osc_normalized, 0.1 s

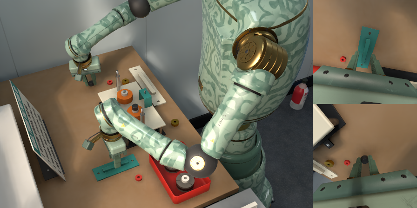R 545 -200 35, -10 -18 -98, 99 1 -11, 21. L 470 211 46, 0 0 -100, 31 -95 0, 34. Base. Camera 440 1019 1059, -9 -72 -69, -99 13 0

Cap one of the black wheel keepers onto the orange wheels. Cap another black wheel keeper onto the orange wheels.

[0.020, -0.006, -0.013, -0.066, -0.032, -0.021, 1.00, 0.000, 0.000, 0.000, 0.000, 0.000, 0.000, 0.39, 0.000, 0.000, 0.000]
